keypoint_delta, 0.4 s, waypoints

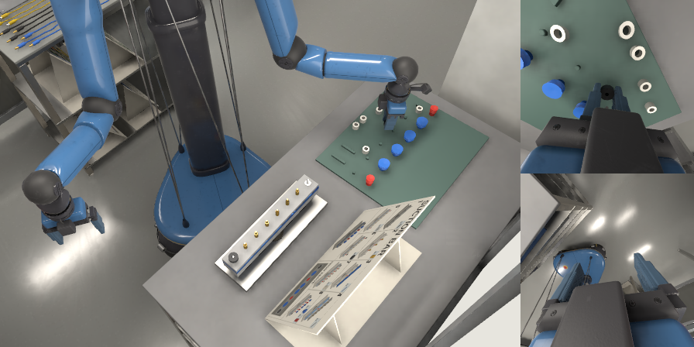R -500 1063 516, 0 100 0, -96 0 -27, 94. L 355 1161 926, 0 100 0, 2 0 100, 24. Base. Camera 1207, -3 84 54, 100 4 0

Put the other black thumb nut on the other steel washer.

R500500500 L477438481498499495504499504 B500500500
